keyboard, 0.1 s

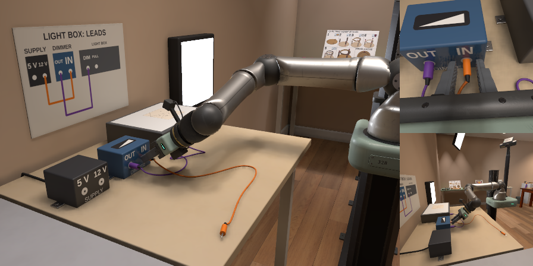R -141 379 892, -71 59 39, 48 0 88, 28. Base. Camera 1220, 0 33 94, 100 0 0

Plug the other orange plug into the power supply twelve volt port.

> d4 r3 s3
